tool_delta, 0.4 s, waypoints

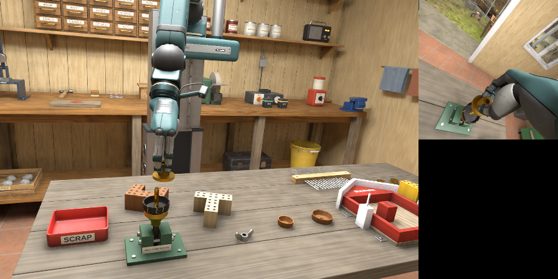R -75 235 603, 0 100 0, 0 0 -100, 16, tips 16 30 124, 21 60 125, 4 62 125. Base. Camera 445, 2 28 96, 100 -7 0

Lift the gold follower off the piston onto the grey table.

R562492565500500489485t501512497i499493498m500494498 B500500500
